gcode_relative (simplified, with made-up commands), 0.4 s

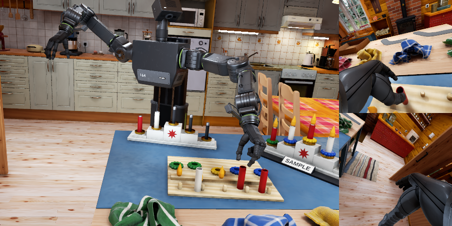R 494 -282 337, 0 0 -100, 100 0 0, 81, tips 13 -10 103, 18 89 104, 3 90 105, -11 90 102, -24 88 86. L 629 599 107, 34 -22 -92, -54 -84 0, 21, tips 12 -16 104, 13 -63 106, 5 -37 62, -9 -34 55, -18 -33 50. Base. Camera 1519 724 480, -88 -39 -26, -42 91 7

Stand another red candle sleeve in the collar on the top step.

T2 G91 G1 X-1.1 Y-0.2 Z-25.8 A0.0 B0.0 C0.0 S20.6
